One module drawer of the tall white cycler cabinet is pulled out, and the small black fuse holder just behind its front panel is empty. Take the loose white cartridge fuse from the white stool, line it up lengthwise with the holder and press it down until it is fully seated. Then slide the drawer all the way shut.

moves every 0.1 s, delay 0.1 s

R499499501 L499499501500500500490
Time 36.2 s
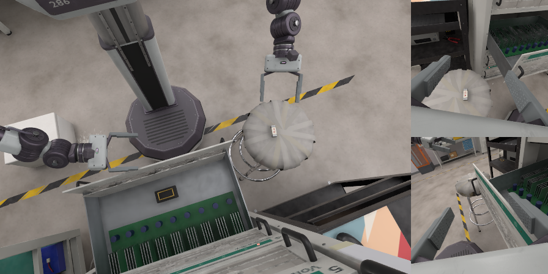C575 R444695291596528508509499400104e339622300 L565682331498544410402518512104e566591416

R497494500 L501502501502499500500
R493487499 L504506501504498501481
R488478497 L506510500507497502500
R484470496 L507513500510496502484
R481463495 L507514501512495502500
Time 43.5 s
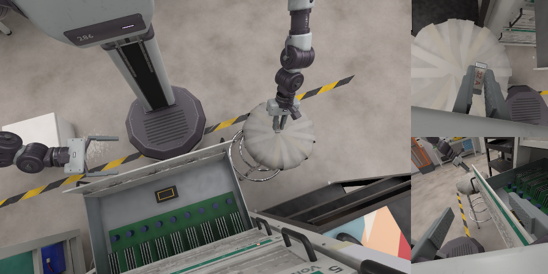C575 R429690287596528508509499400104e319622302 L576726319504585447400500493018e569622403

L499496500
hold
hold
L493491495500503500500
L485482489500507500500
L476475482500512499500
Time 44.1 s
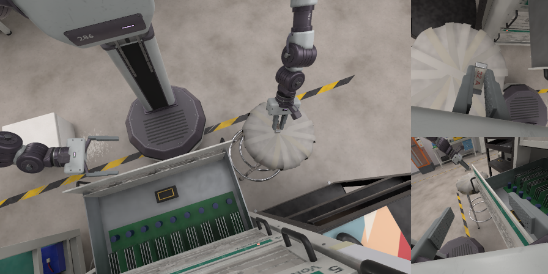C575 R429689287596528508509499400104e319622302 L573722316502585447400500497018e570619402

L468471478500517500500
L461468473500523500500
L456469471500527500500
L452472470500531500500
L452477471501532501500
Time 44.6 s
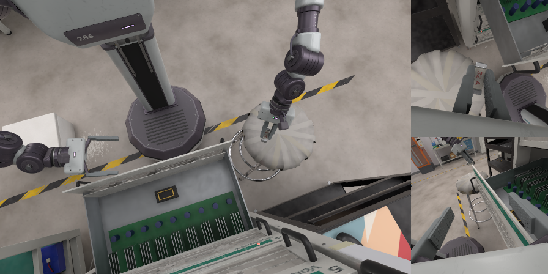C575 R429690287596528508509499400104e319622302 L552706302480585451408502540018e571620394

L450481471501532501500
L450485472500532500500
L448489471500532500500
L446492471501531500500
L445496470501528500500e483507431
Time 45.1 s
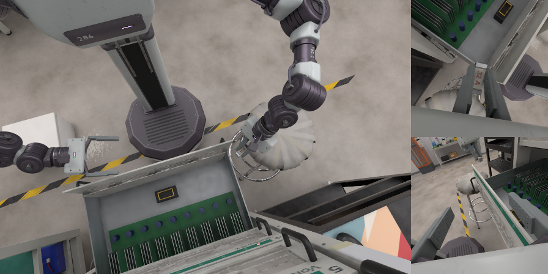C575 R429689287596528508509499400104e319622302 L525699286456585471446501584018e566631365

L446500471500524500500e482498434
L448506471500517500500e479496441
L450511471500510500500e474502449
L452519473
L453526474
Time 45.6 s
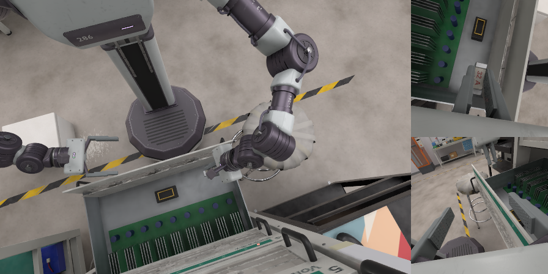C575 R429690287596528508509499400104e319622302 L497705270449585485471500596018e554633336

L458534478499500500500
L463540482
L472540487
L480535492
L488526496
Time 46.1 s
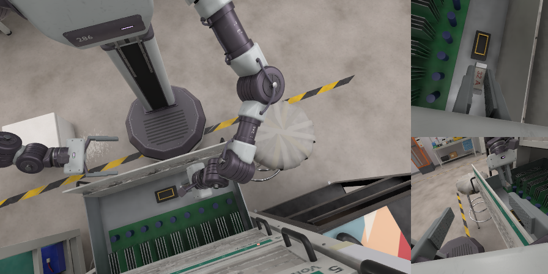C575 R429690287596528508509499400104e319622302 L479724261449585485472500596018e536642325

L493519499
L497509500
L499502501
hold
hold
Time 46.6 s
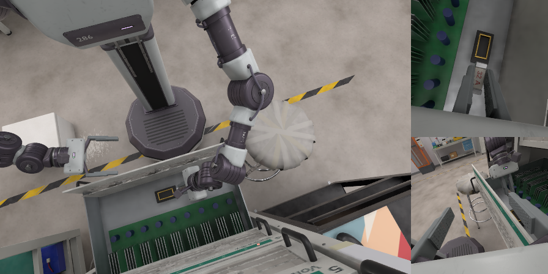C575 R429690287596528508509499400104e319622302 L476729260449585484471501596018e532645324

hold
hold
L501499501
L502499501
hold
L501499502
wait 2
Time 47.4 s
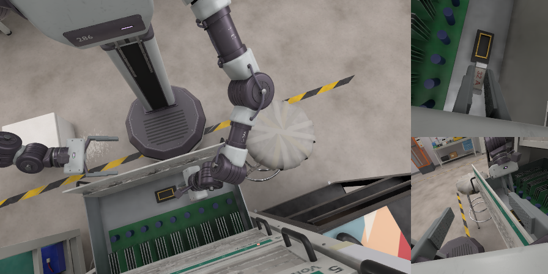C575 R429690287596528508509499400104e319622302 L477729260449585484471500596018e533645324

L491502499
L480505496
L471508494
L466510493
L467514493
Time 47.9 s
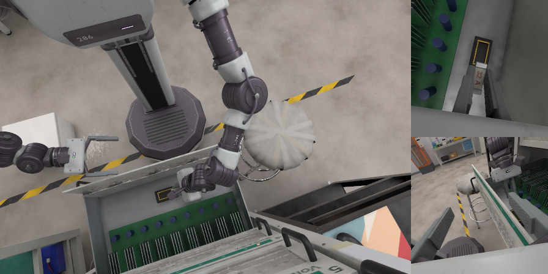C575 R429690287596528508509499400104e319622302 L467732258449585485471500596018e524647320

L473518494
L483519497
L491517499
L497512500
L499508501500499499500
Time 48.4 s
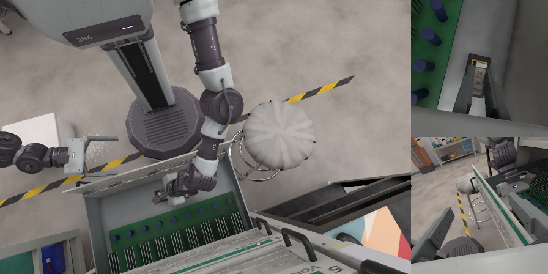C575 R429690287596528508509499400104e319622302 L457742255449585485471500596018e511649316

hold
hold
hold
L501500501
L501502501
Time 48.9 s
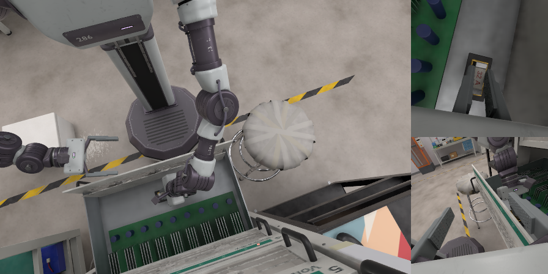C575 R429690287596528508509499400104e319622302 L456744255450585484471500596018e509649316

L501503501
L500504501e494497495
L501504501e494497495
L501504501e494498496
L501504502e493498497
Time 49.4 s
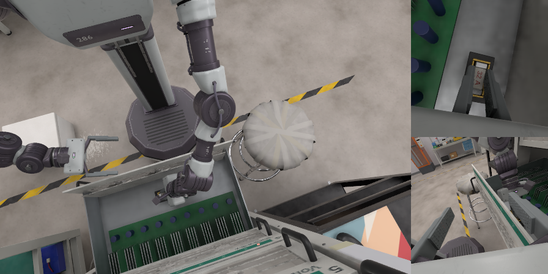C575 R429690287596528508509499400104e319622302 L456746255450585484471500596018e508648314

L501499501500500500500e497499498
L501499502e498500500
hold
L500499502
hold
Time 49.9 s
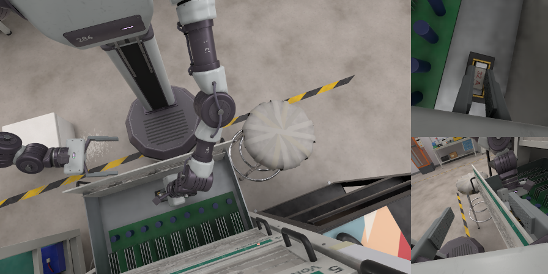C575 R429690287596528508509499400104e319622302 L456746255450585484471500596018e508648314

hold
L500499502500500500512
hold
hold
hold
hold
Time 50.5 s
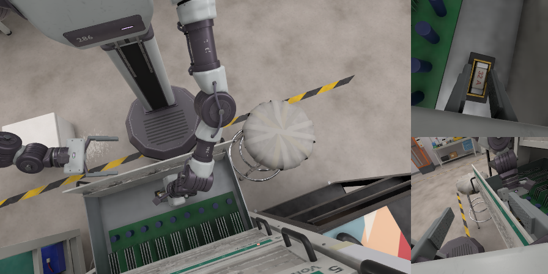C575 R429690287596528508509499400104e319622302 L457746255450585484471500596029e508648314

L500494503
L501483502
L502470501e526488500
L501460502
L501453502500499500500
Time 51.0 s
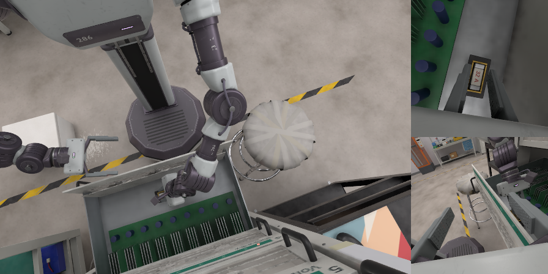C575 R429690287596528508509499400104e319622302 L457735255450585484470500596030e518644315

L501447501500497501491
L501443501499493501500
L501443503500490502484
L500445508500487502500
L497448517499485502493
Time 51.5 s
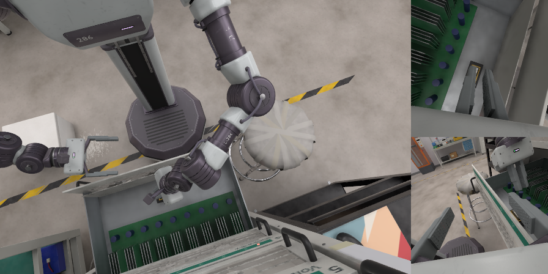C575 R429690287596528508509499400104e319622302 L457705256452584476456501590012e533637318

L493458529499484503500
L490471540499483503492
L489485548499483502500
L488495551499483502500
L489510547499483502500
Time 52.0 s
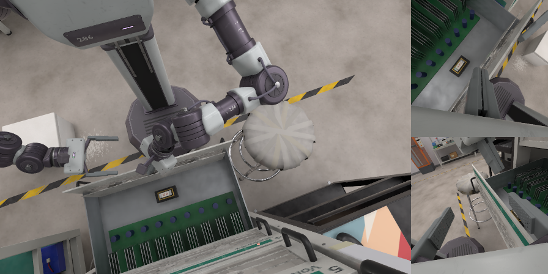C575 R429690287596528508509499400104e319622302 L452692277459581459431501572000e540640326

L491526538499485502500
L494535525499488502500
L499537512499491501500
L502531504499493500500
L503524501499496500500
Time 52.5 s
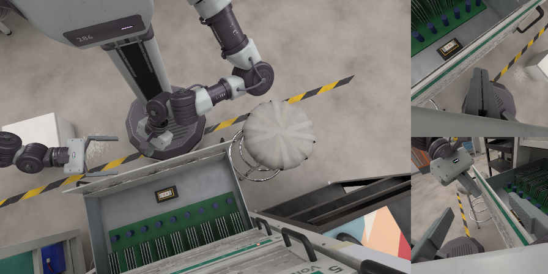C575 R429689287596528508509499400104e319622302 L450708288467580450417500556000e537657344

L501514500499498500500
hold
hold
hold
L501500500
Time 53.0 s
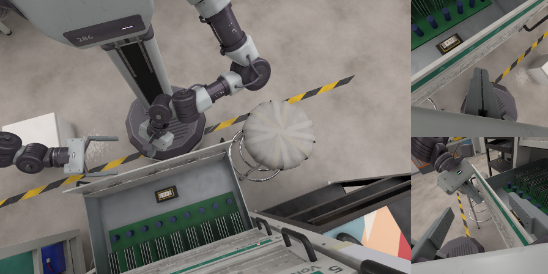C575 R429690287596528508509499400104e319622302 L450712288468580449416501554000e536659348

L503500493499498501500
L506499485498496502500
L507499480497493502500
L508499477496491502500
L509499472495491502500
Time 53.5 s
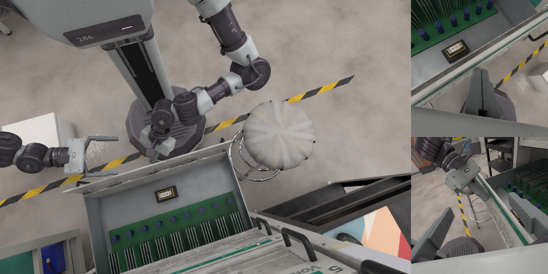C575 R429689287596528508509499400104e319622302 L452712281470577444412500547000e536660348

L513498461494490502500
L516498452494489502500
L518498448494489502500
R501500499 L518498447494489502500
L518498448494489502500
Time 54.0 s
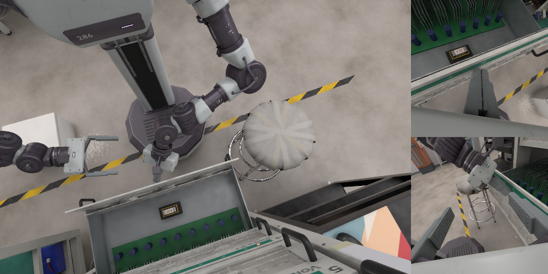C575 R429690287596528508509499400104e319622301 L458712259478570432405500531000e532660343

L518498450494489501500
L518498451494490501500
L518498450494490501500
L519498450494489501500
L519497450494489501500e477497480
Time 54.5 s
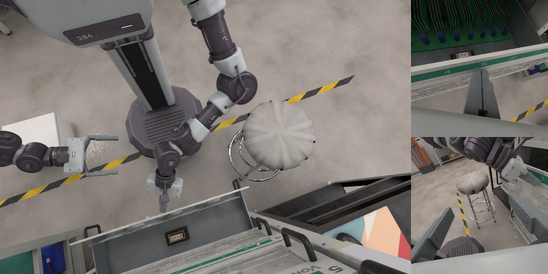C575 R429689287596528508509499400104e319622302 L466712234490563423401500513000e523658333

L519497452494490500500e474497479
L517497457494490500500
L515497463494490500500
L513497471495491500500
L510497478496493500500
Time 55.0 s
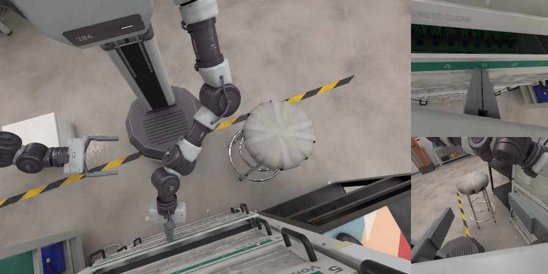C575 R429690287596528508509499400104e319622302 L473711213503555417400500496000e510656323

L508498484497495500500
L507498489498497500500
L506498492
L505498492
L505498492
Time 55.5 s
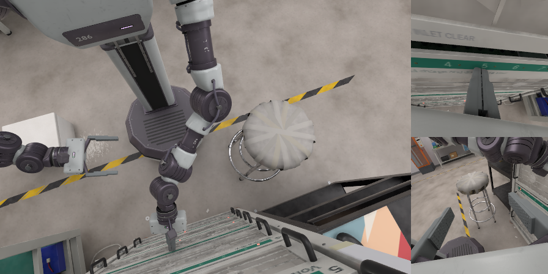C575 R429689287596528508509499400104e319622302 L475711207507553416400500491000e505655320

L504498494
hold
L504498495
hold
hold
L502496504
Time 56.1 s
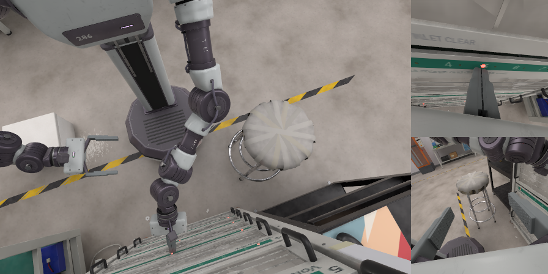C575 R429689287596528508509499400104e319622302 L475711207507553416400500491000e505654319

L498494516500500500531
L491493532502504500500
L487491542504508500540
L487491543505510500540
R500499502 L488493538504509500540
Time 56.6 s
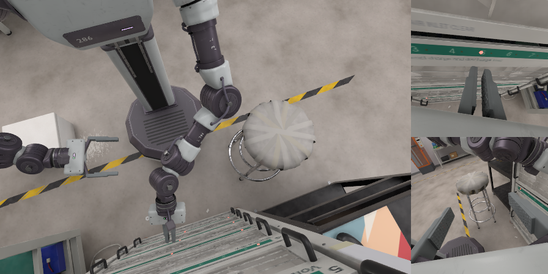C575 R429689287596528508509499400104e319622302 L472708220502556417400500498019e518657328

L491495529503507500540
L493497520503504500540
L497498510502502500532
L499499504
hold
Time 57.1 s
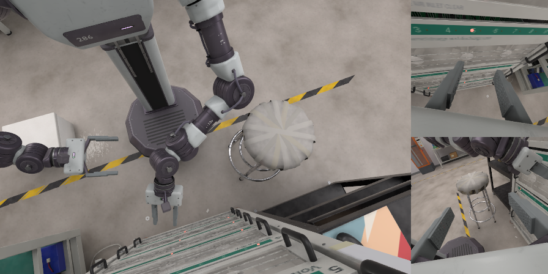C575 R429690287596528508509499400104e319622302 L468706231495560420400500507064e523658332

hold
hold
hold
hold
hold
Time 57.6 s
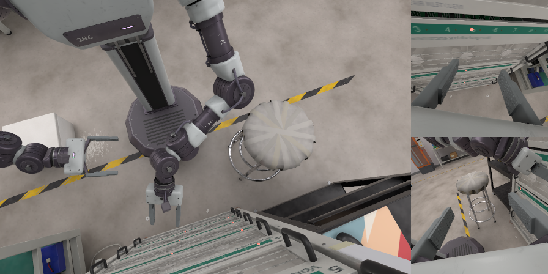C575 R429690287596528508509499400104e319622302 L468706231495560420400500507073e523658332

hold
hold
hold
hold
hold
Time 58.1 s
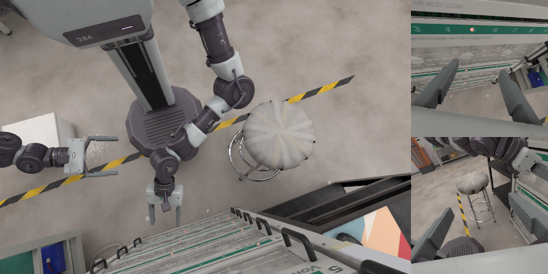C575 R429690287596528508509499400104e319622302 L468706231495560420400500507073e523658332

done
